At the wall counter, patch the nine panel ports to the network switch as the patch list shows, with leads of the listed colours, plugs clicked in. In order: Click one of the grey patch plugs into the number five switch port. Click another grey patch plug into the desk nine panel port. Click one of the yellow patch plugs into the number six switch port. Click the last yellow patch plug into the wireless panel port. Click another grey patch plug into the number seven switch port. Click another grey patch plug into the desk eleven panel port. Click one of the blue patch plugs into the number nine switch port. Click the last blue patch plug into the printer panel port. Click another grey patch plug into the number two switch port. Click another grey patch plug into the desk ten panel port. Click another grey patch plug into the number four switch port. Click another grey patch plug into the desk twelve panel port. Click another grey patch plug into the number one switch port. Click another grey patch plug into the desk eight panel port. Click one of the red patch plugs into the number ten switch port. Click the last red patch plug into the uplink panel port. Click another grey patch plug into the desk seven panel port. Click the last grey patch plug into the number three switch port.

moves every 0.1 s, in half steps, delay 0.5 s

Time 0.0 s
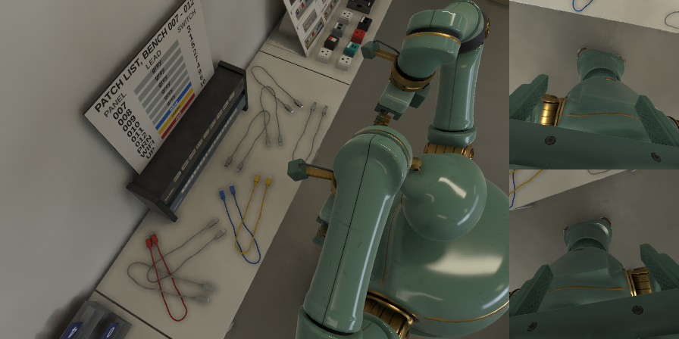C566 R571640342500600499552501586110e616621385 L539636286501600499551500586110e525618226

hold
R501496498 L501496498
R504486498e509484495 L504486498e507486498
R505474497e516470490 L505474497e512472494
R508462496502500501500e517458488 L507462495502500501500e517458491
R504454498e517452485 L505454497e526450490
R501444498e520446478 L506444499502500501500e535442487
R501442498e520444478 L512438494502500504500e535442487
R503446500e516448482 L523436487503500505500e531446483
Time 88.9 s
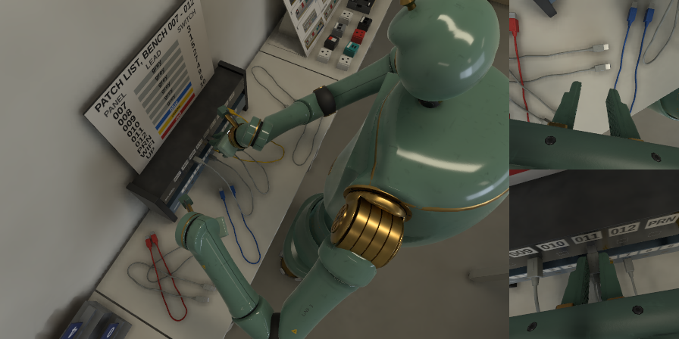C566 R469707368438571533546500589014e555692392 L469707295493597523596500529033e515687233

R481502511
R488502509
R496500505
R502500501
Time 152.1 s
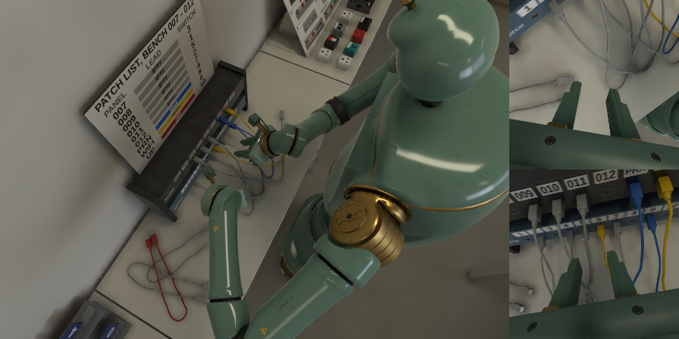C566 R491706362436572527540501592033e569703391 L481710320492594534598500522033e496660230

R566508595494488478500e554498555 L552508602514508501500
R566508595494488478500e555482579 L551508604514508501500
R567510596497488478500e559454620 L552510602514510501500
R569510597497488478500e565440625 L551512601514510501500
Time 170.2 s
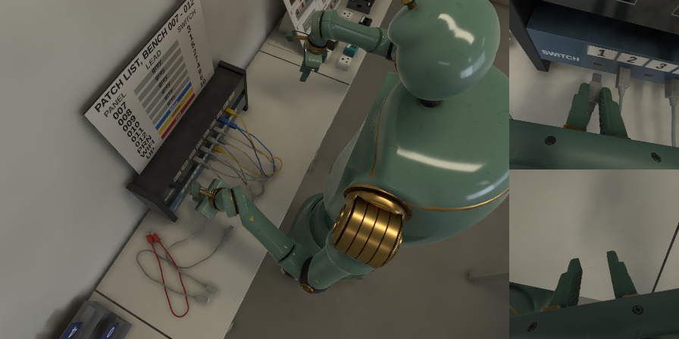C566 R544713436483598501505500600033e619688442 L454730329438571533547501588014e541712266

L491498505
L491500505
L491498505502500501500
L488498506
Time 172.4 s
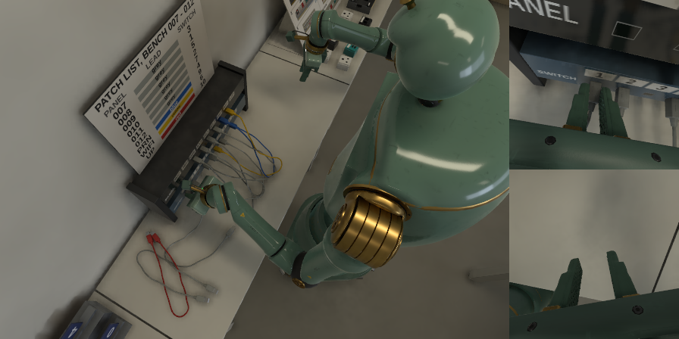C566 R544713436483598501505500600033e619688442 L448729332438571533547500588014e536711270

hold
L501500498500500500511
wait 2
L500498500
L507496498
L528484487
L551472474500498500503
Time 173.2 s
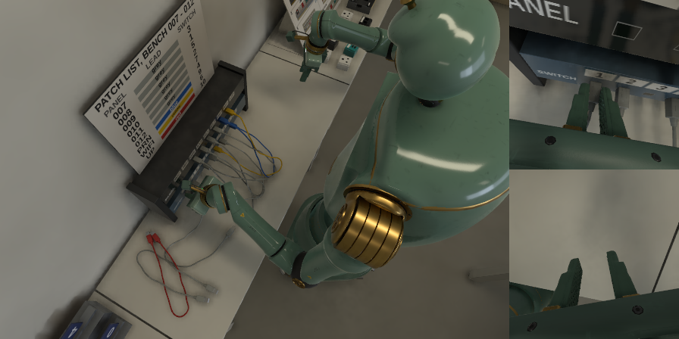C566 R544713436483598501505500600033e619688442 L448730332438571533547500588025e536711270

L563464465
L566464465500504500500
L561470461500514500500
L551478461500526500500
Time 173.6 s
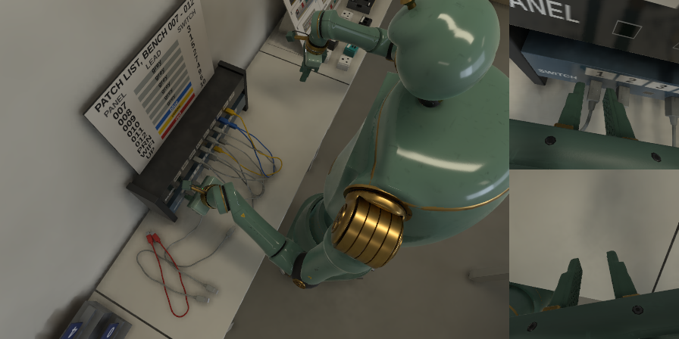C566 R544713436483598501505500600033e619688442 L449729332438571533547500588025e536711269

L536490467500534500500
L521498476500538497500
L512504479500540497500
L510504477500540500500
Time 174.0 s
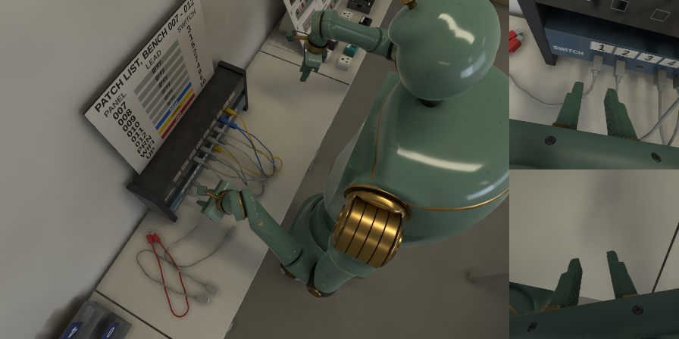C566 R544713436483598501505500600033e619688442 L461722325438570535549500587028e546712264

L512504479500540500500
L512504479501540498500
L510504480501540498500
L510504480500540500500
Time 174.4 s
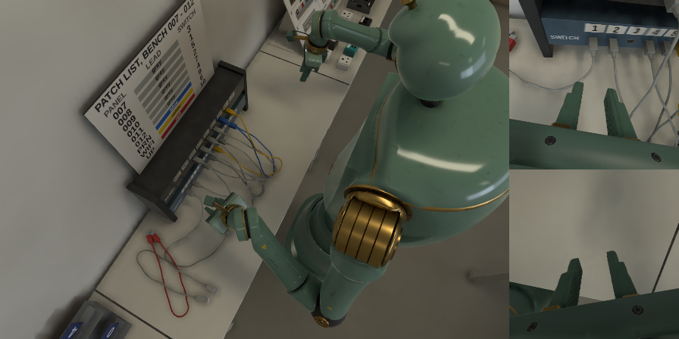C566 R544712436483598501505500600033e619688442 L468720318448571548568500573028e547707247

L510502480500540500500e476460463
L512504479501538498500
L512504479501540498500
L512506479500540500500
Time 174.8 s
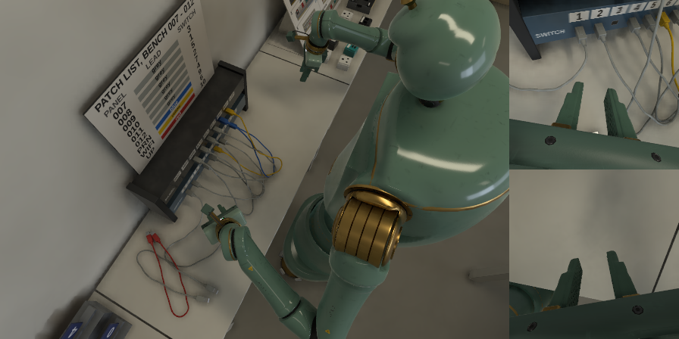C566 R544712436483598501505500600033e619688442 L470721314464571561586500551028e541697232

L510506480500538500500
L512506481500538500500
L512508481500540500500e473488499
L512510479500540500500e472492503
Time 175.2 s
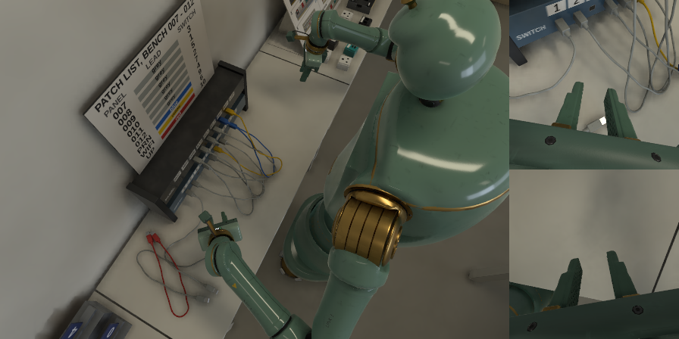C566 R544712436483598501505500600033e619687442 L473722310482571568597500526028e536689224

L512510479501538498500e472494506
L512512479501538498500
L510514480500540500500
L511522483500536500500
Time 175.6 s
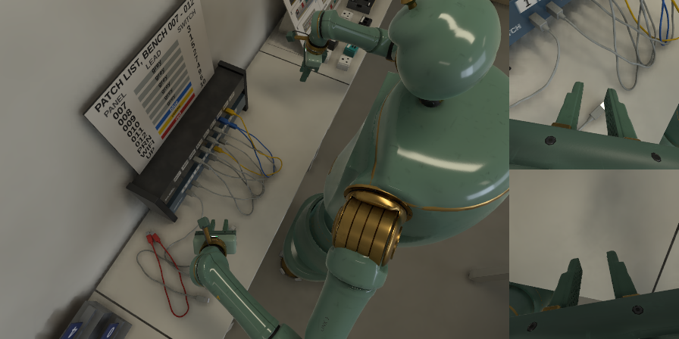C566 R544712436483598501505500600033e619688442 L475724306501571571600500498028e530683220

L507550488498522499500
L505570494498510499500
L503550500
L500518500
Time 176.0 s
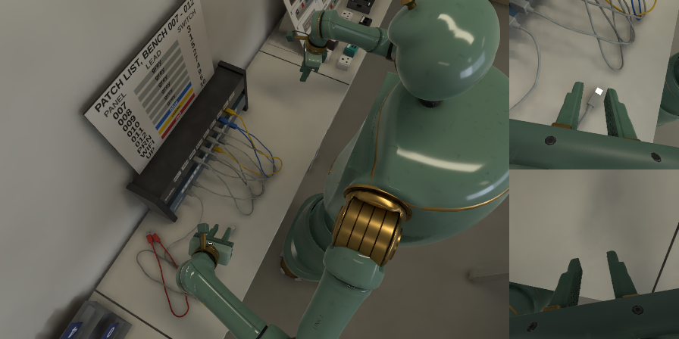C566 R544712436483598501505500600033e619687442 L477726301521570568595500470028e525681221

hold
hold
L506516512500498500500
L513532523500496500500
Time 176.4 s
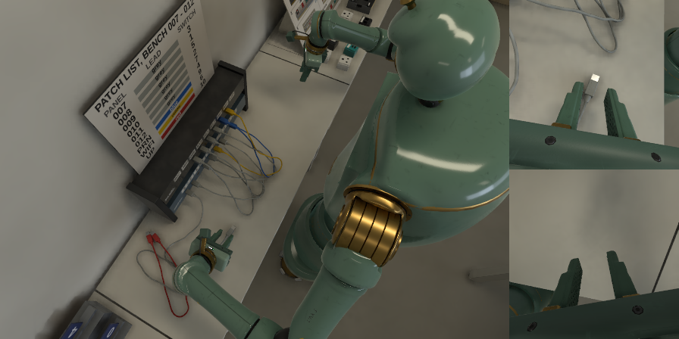C566 R544713436483598501505500600033e619688442 L478737299531570564590500456028e521684226

L513538523
L507532513
L502520507
hold
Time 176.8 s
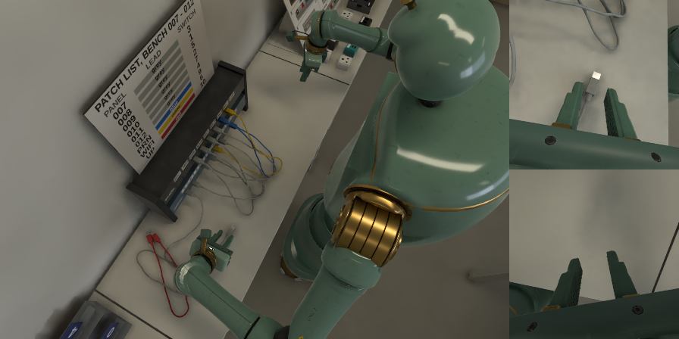C566 R544712436483598501505500600033e619688442 L478738299531571564590500457028e522685227

L500500500
L501498498500500500472
hold
hold
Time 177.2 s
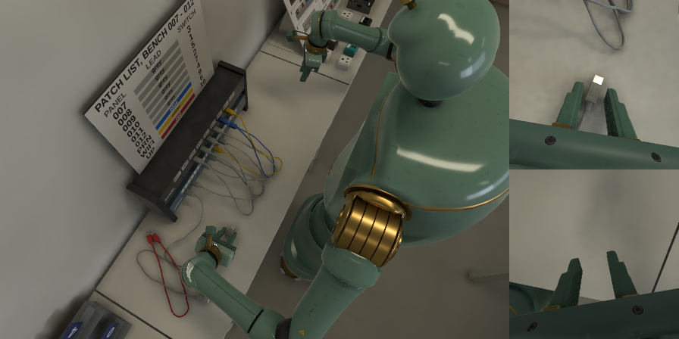C566 R544712436483598501505500600033e619688442 L480745303530571564591500458028e523690230

L500500500
hold
hold
hold
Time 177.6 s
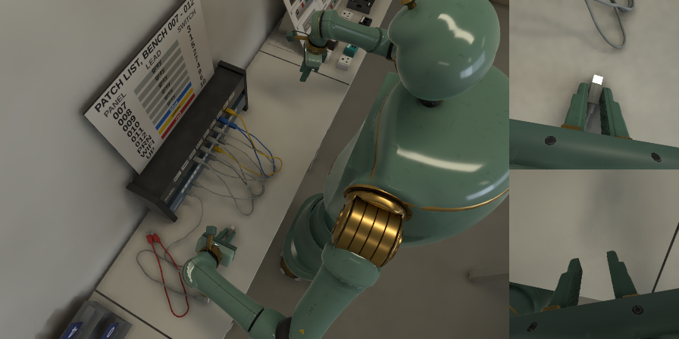C566 R544712436483598501505500600033e619688442 L480746303530571564591500458014e524690231

L500462500
L499424502500498500500e492470471
L495404506499490502500e494462465
L492408514500480500500
L487426523503470500500
L485450529503464500500
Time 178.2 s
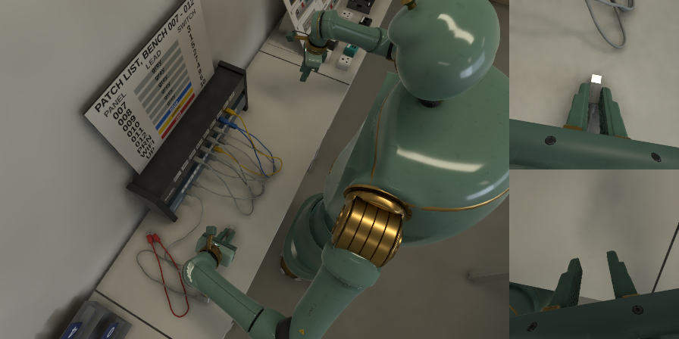C566 R544713436483598501505500600033e619688442 L480745303530571564591500458014e524690231

L482464532500460500500
L482468532500458500500
L484470530502458501500
L484470530502460501500e512514507
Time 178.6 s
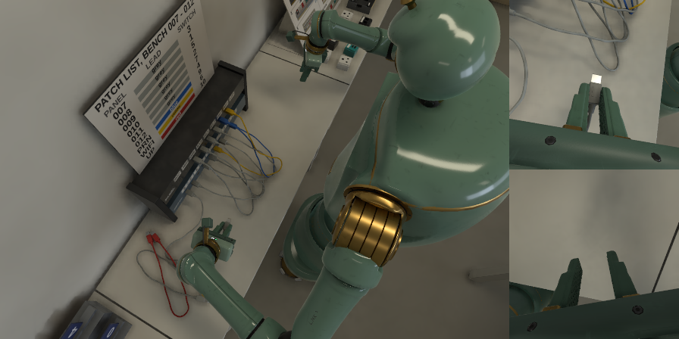C566 R544712436483598501505500600033e619687442 L479727305523571566595500467014e522683224

L482470532500460500500e506518512
L481470531500458500500e502520517
L481470531500458503500
L484470530500460503500
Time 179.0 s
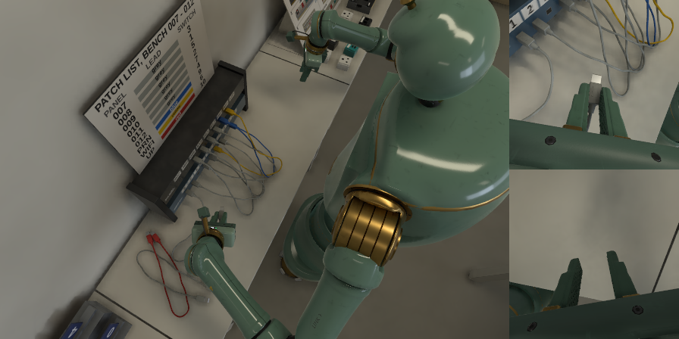C566 R544713436483598501505500600033e619688442 L475719312504571570600500495014e524682222

L484470530500460500500
L482470532500458500500
L482470532500458500500
L484470530500458500500e481540566
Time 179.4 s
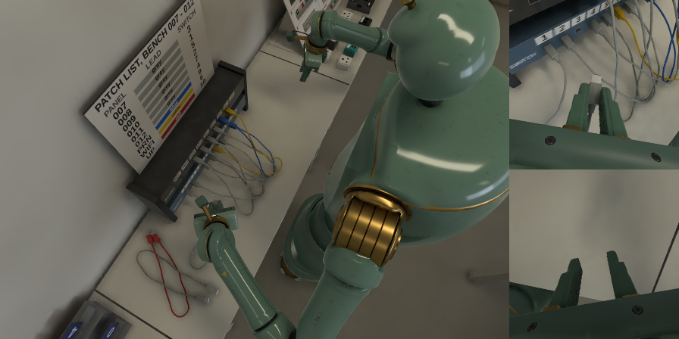C566 R544713436483598501505500600033e619688442 L472713318483571568597500524014e526685224

L484470530500460500500e481540576
L482470532500460500500
L482470532500458500500
L484474530500458500500
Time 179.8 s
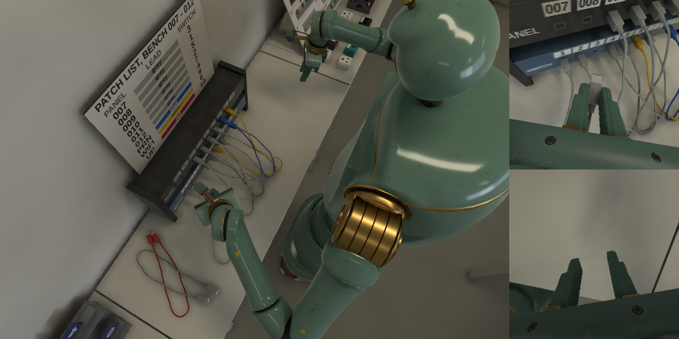C566 R544712436483598501505500600033e619687442 L468707325464571561586500551014e524691231

L486490527500464500500
L486510524499470502500
L481532521499482502500
L478542516
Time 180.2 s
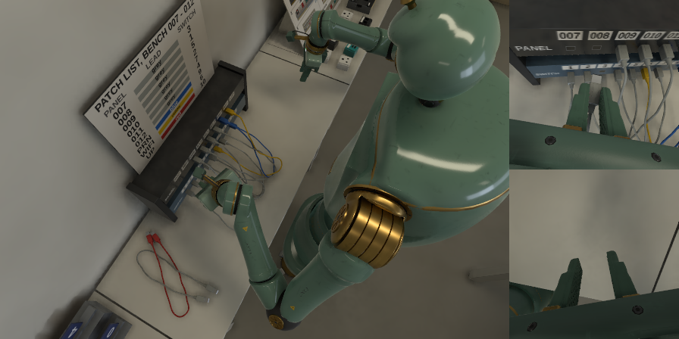C566 R544712436483598501505500600033e619687442 L464701331448571548568500574014e519698246

L484530508
hold
hold
hold
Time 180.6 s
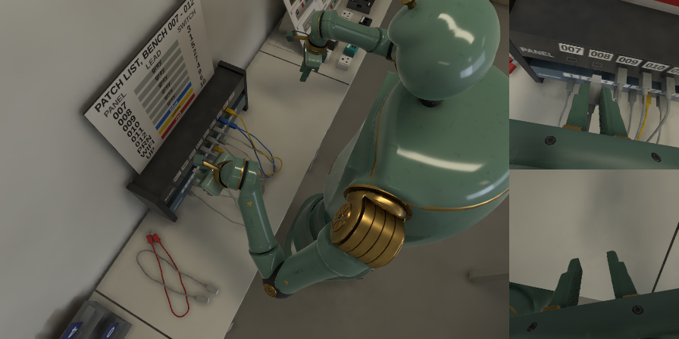C566 R544713436483598501505500600033e619687442 L461701337438571533548500588014e518704263

L498500499
hold
hold
L496500502
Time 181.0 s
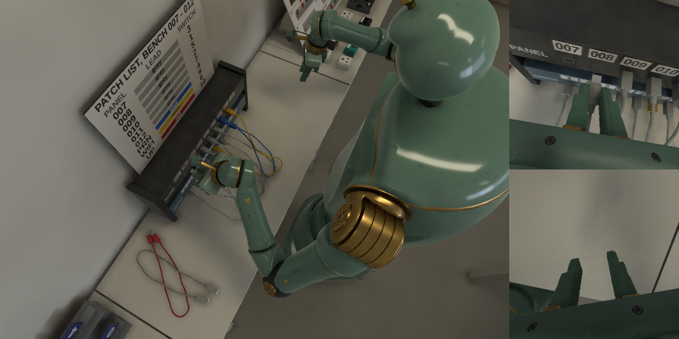C566 R544712436483598501505500600033e619688442 L458706339437571533547500588014e518704264

L492502504501500498500
L491502505
L491500505
L491500505
